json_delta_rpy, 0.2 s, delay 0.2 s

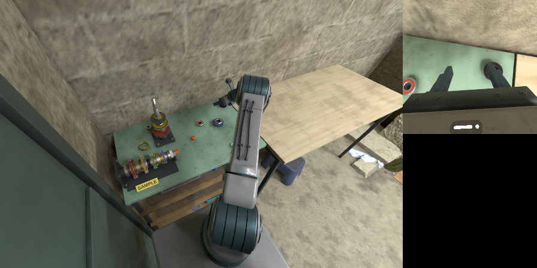R 723 -346 76, 67 22 -71, 30 -95 -1, 69. Camera -6 117 747, 60 -28 -75, -42 -91 0

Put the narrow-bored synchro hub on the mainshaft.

{"arm": {"position": {"x": 3.9, "y": -13.1, "z": -4.6}, "rotation": {"roll": 0.3, "pitch": 0.3, "yaw": -1.7}}}
